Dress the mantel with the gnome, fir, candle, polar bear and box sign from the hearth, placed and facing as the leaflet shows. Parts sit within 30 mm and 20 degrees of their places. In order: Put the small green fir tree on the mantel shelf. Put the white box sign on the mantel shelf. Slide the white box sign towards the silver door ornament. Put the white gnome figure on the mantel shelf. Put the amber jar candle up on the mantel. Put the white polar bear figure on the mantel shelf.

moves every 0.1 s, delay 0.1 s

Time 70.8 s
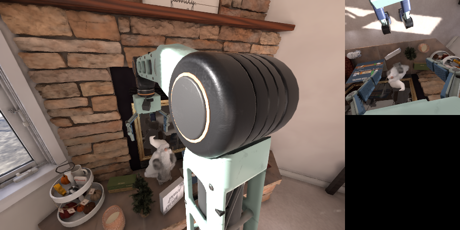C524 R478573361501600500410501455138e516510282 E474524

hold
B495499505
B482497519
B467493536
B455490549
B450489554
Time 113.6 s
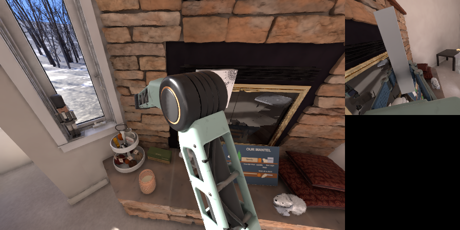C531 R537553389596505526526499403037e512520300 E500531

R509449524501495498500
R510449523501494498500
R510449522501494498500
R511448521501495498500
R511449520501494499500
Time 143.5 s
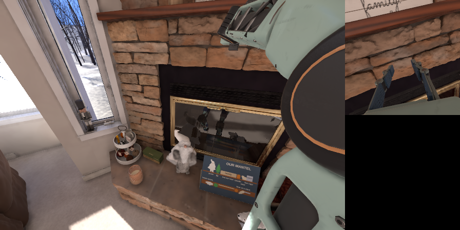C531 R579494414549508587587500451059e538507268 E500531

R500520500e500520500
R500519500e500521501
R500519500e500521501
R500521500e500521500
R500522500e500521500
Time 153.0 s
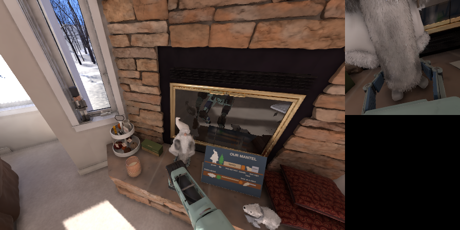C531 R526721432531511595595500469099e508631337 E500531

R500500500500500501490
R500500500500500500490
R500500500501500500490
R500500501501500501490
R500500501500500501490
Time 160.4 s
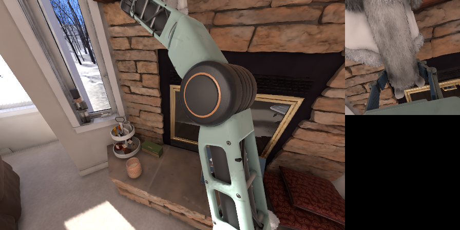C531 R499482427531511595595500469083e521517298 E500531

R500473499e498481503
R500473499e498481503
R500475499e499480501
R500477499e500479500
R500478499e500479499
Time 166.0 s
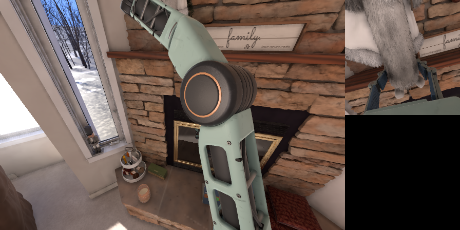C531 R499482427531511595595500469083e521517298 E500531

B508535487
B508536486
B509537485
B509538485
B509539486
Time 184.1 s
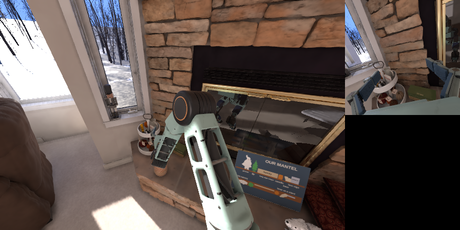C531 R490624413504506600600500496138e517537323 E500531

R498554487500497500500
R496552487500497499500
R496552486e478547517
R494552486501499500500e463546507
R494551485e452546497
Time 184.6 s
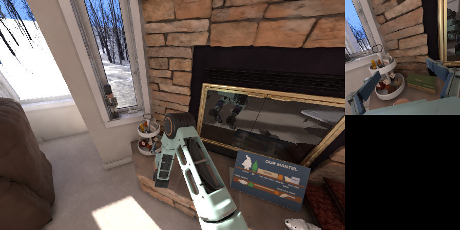C531 R488653405499505600600500501138e509561337 E500531

R493551485e452546491
R492550485e458547488
R491549484499501500500e462546484
R490550483498502500500
R488550483498503499500
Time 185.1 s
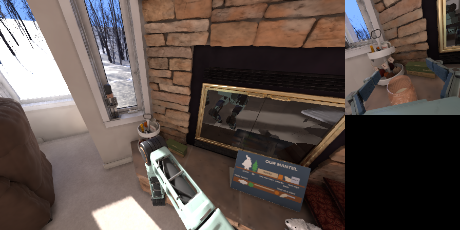C531 R484681397499505600600500501138e485587332 E500531

R487550483498504500500
R486546484498504500500
R487540486498503500500
R489532488498503500500
R492523491498502500500e500519495
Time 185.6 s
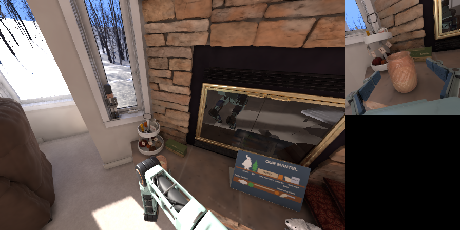C531 R477704389506507600600500494138e479611326 E500531

R495512496
R498504499499500500500
hold
hold
hold
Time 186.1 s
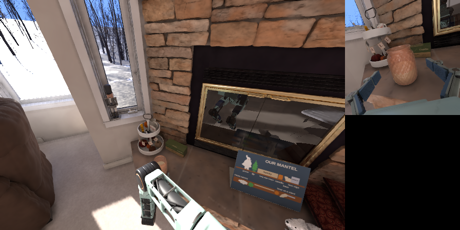C531 R475710387508509599600500492137e479617324 E500531

hold
R500500501
hold
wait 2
R497509503500503500500
R495518507500505501500
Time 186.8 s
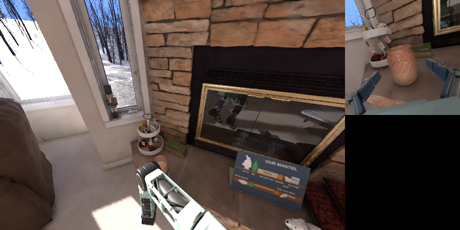C531 R475710387509509599600500491138e479617325 E500531

R495522511500506500500
R496520515500505500500
R498515518500504500500
R501508520
R503503521
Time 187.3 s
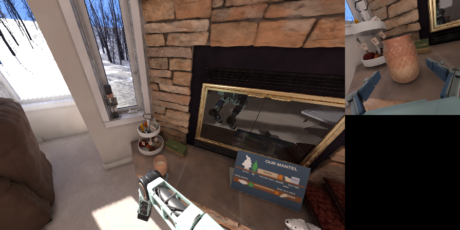C531 R474720395519508598598500481137e481629321 E500531

R503501520
R503500519e509500507
R504500519
R504500518
R503500516
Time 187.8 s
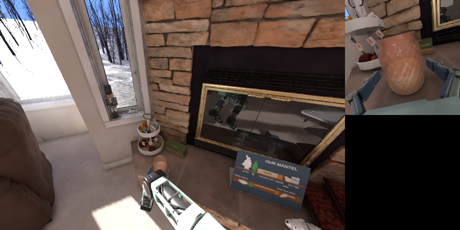C531 R475720406519508598598500481137e484631324 E500531

R502500509
R500500503499500501500
hold
R500500500500500500460
R500501500500500500460
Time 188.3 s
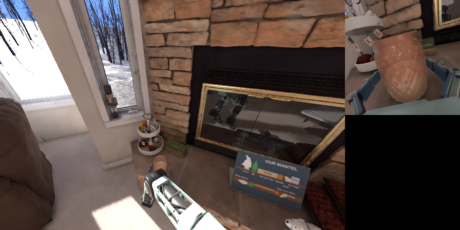C531 R476720410519509598598500481137e486631325 E500531

R500500500500500500460
R500500499500500500460
R499500500500500500460
R499500500500500500490
R499500500500500500490
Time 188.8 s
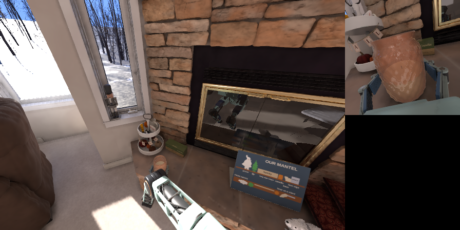C531 R476720410519509598598500481112e486631325 E500531

R499500500500500500490
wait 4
R500488500
R500476500
R500461502e497461513
R500453502
R500446503501502499500
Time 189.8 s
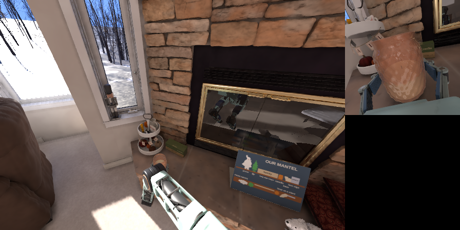C531 R476715409518510598598500482112e484621328 E500531

R500442504501503499500
R498441505502506500500e500450505
R498441507502510500500e503454503
R497441509502512500500e502459500
R498442510502512500500e503461498
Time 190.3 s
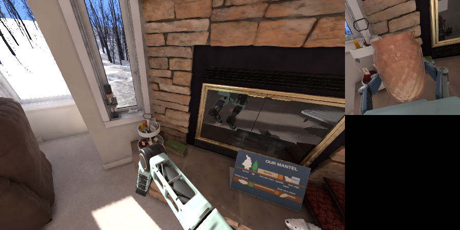C531 R475684410526510596597499474112e484594331 E500531

R498442512501511500500e504464498
R499443513501511500500
R500443514501510500500
R501444513501509500500
R502445514501509500500e507476497
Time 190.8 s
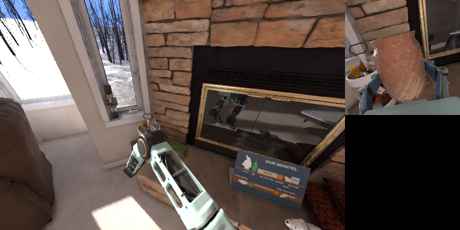C531 R475654416546510588589499454112e486575329 E500531

R503445515501508500500e509478498
R505446516501507500500e509479497
R505445516501506500500e508479496
R506447516501505500500e508480496
R507447516501504500500e509481496
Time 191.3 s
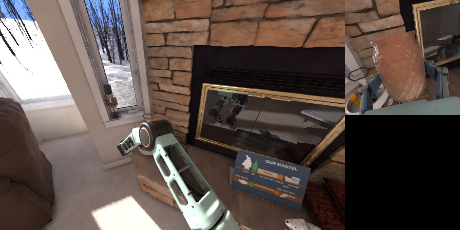C531 R477625424559510580581499441112e490563328 E500531

R508447516501503500500e510482496
R508446516501502500500e510482496
R510446516501502500500e510483496
R511447515e510483496
R511448515e511484496
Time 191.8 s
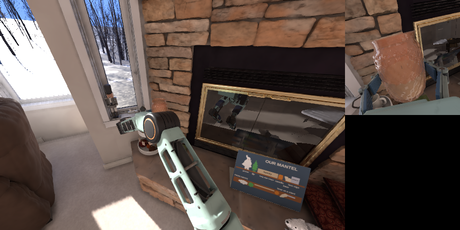C531 R481600432563509577577499436112e495553326 E500531

R512447515
R514447515
R514448514501498500500
R516447513501498500500
R517448512501497500500
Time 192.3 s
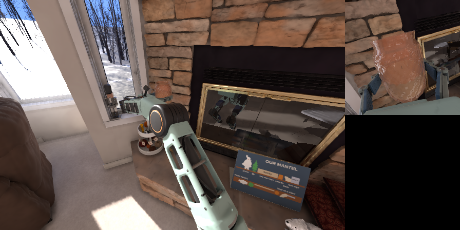C531 R488572441564509576577499436112e501545323 E500531

R517448511501496500500
R519448510500496500500e518484495
R519448508500496500500e519485495
R521448507501495500500
R521449504501494500500
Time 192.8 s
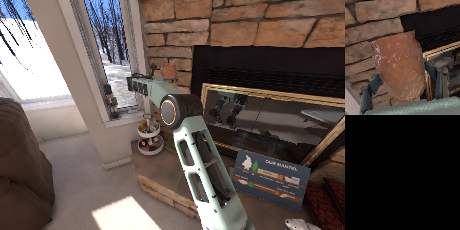C531 R499542448559510580581500441112e510537321 E500531

R522448502501495500500
R523448499501494500500
R523450496500494500500
R526450491500495500500
R526451487501495500500
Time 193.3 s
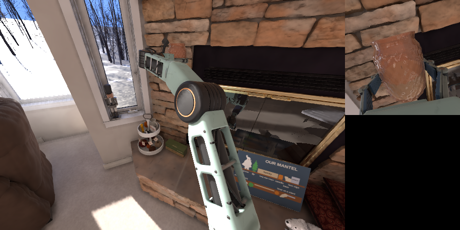C531 R511516449550510586587500450112e520528314 E500531

R526453482501495500500
R525456478500496500500
R523461476501497500500
R519468476501498500500
R515476478
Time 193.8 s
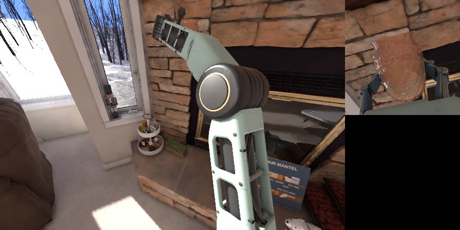C531 R524494441543509590590500457112e530518302 E500531

R511482482
R505491490
R502496496
hold
hold
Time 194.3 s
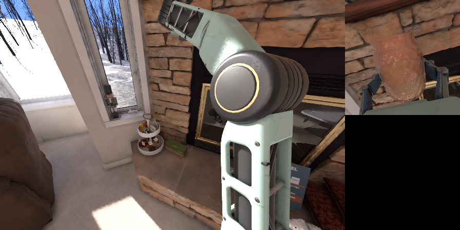C531 R530485432541509591591500459112e533514295 E500531

hold
hold
hold
R500498498
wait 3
R500497499
R500496499
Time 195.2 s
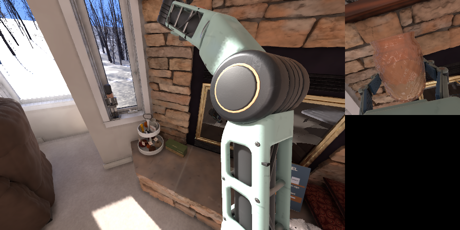C531 R530485432542509591591500458112e533514294 E500531

R500493499e503495501
R500489499e503490501
R501485499e502486500
R500483499e500484500
R500479499e500481500
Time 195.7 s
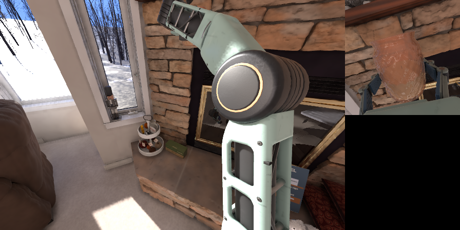C531 R530485432541509591591500458112e534515295 E500531

R500476498e500480501
R500473499e499480502
R500473499e499480502
R500475499e500479501
R500476498e500479500
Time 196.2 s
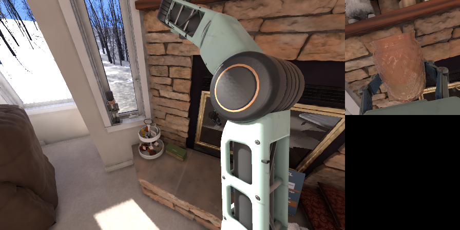C531 R530484432541509591591500458112e533516296 E500531

R500476499e500479500
R500477499e500479500
R500477499e500479500
R500476498e500479500
R500477498e500479499
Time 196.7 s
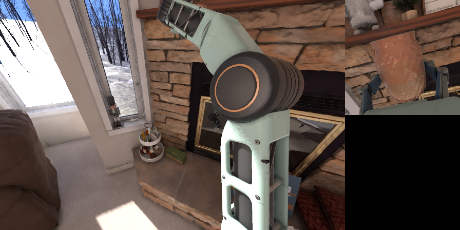C531 R530484432542509591591500458112e533514296 E500531

R500479499e500479499
R500478499e500480500
R500477499e500480500
R500476498e500479501
R500477499e500479500
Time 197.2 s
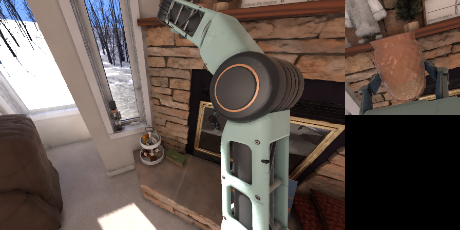C531 R530483432542509591591500458112e533516296 E500531

R500478499e500479499
R500477499e500479500
R500477498e500479500
R501477498e500480500
R500478499e500480500
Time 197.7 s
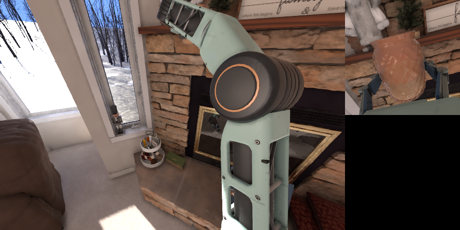C531 R530483432542509591591500458112e533514296 E500531

R500479499e500480500
R500479499e500480500
R500477498e500480500
R500478498e500480500
R500478499e500480500
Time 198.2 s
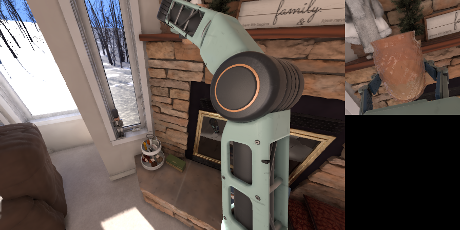C531 R530483432542509591591500458112e533515296 E500531

R500477499e500479500
R500477499e500479500
R500477498e500479500
R500478498e500479499
R500477499e500479500
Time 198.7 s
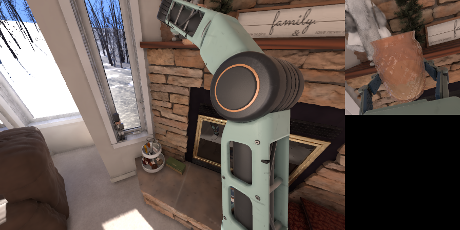C531 R530484432542509591591500458112e533516296 E500531

R500477499e500479500
R500478499e500479500
R500480498e501479498
R500484498e501478497
R500488498e501484498
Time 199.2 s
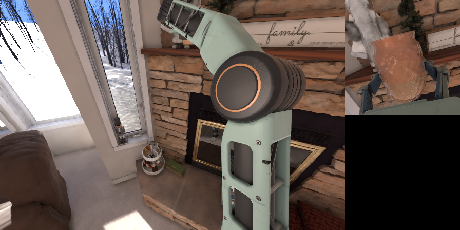C531 R530484432542509591591500458112e533514295 E500531

R500492499e500492499
hold
hold
hold
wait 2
B500498499
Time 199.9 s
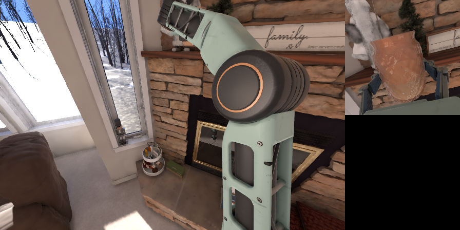C531 R530485432542509591591500458112e533514295 E500531

B499495498
B499493497
B499490496
B499488495
B499485493
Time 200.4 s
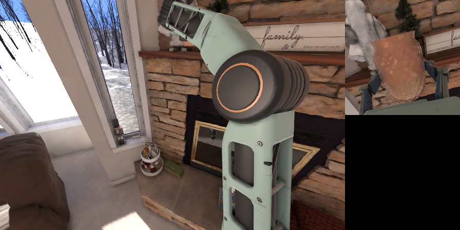C531 R530485432541509591591500458112e533514295 E500531

B498483492
B498481491
B498479491
B498477490
B497475488
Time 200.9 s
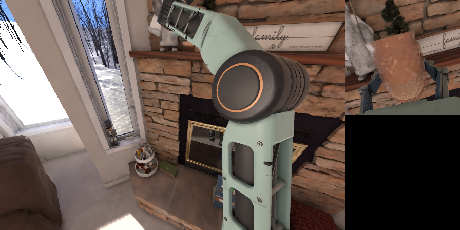C531 R530485432541509591591500458112e532514295 E500531

B497473487
B497471487
B497469487
B496468485
B496466484
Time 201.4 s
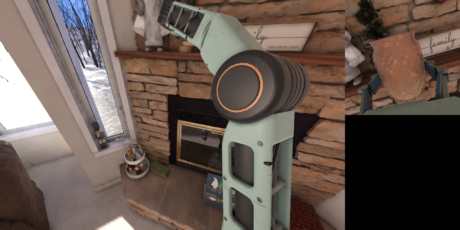C531 R530485432541509591591500458112e534514294 E500531

B496465484
B496464484
B496463484
B496463483
B495462482
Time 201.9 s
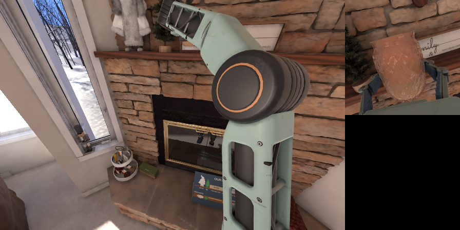C531 R530485432541509591591500458112e531514295 E500531

B495461482
B496460482
B496460482
B495460482
B495460482
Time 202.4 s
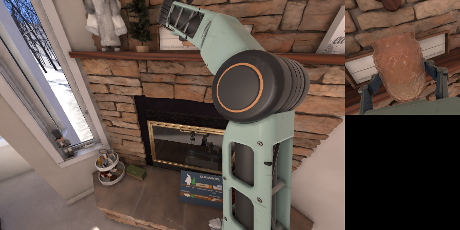C531 R530485432541509591591500458112e531514295 E500531

B496460482
B496461482
B496461482
B495462483
B496463483
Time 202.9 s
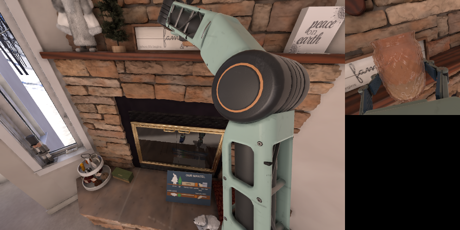C531 R530485432541509591591500458112e531514295 E500531

B496464484
B496465484
B496466484
B496467485
B497469487
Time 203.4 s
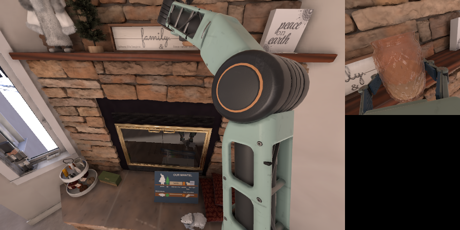C531 R530485432541509591591500458112e531514295 E500531

B497471487
B497473487
B497475488
B498476489
B498478491
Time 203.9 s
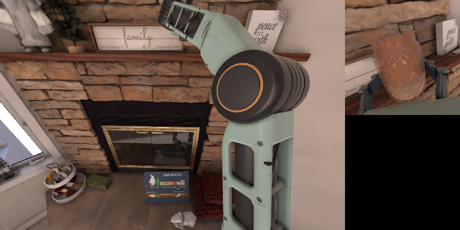C531 R530485432541509591591500458112e532514295 E500531

B498481492
B498483492
B498485493
B499488494
B499490495
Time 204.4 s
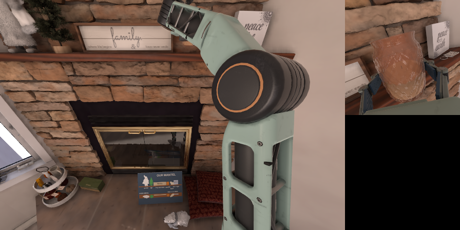C531 R530485432541509591591500458112e533514295 E500531

B499492497
B499495498
hold
hold
R498499500
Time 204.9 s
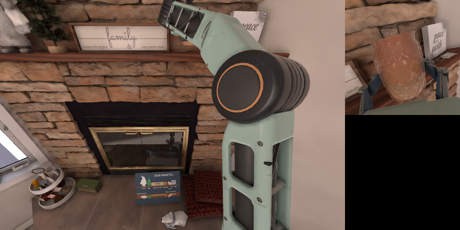C531 R530485432541509591591500458112e533514295 E500531

R494500506500497500500
R488502514500494500500
R484503520501492500500
R481504523501491500500
R482504524500491500500
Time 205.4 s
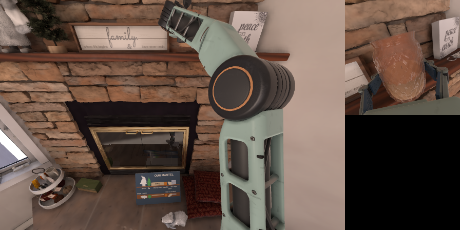C531 R525487438535509593594500465112e533516298 E500531

R484504524500492500500
R488505524501493500500
R490506524501494500500
R495507518501496500500
R498509510
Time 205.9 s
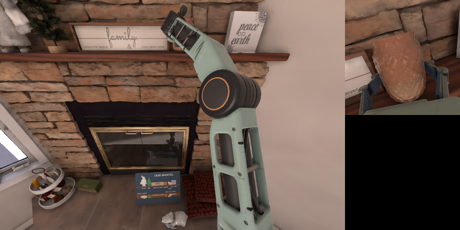C531 R518491452521509597598500479112e532523310 E500531

R500509502
R501508498
R501508499
R501507500499500501500
hold
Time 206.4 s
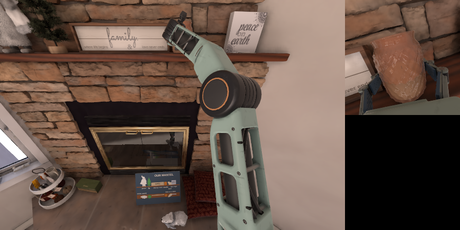C531 R517494455519507598598499481112e533523311 E500531

hold
R501509501498500501513
hold
hold
hold
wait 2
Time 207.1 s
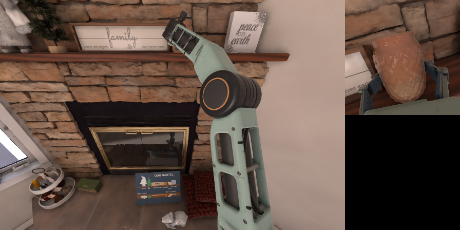C531 R517494455519507598598499481112e533523311 E500531

hold
hold
R498500493
R497500483
R496500471499500501500
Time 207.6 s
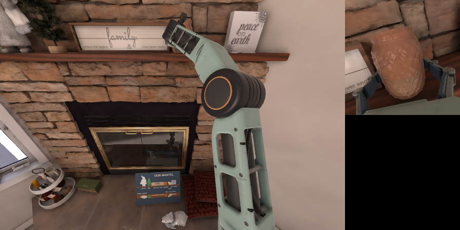C531 R517496453519509598598500481126e533522309 E500531

R495499463
R495499459
R495499459498501500500
R497499460
R498499461
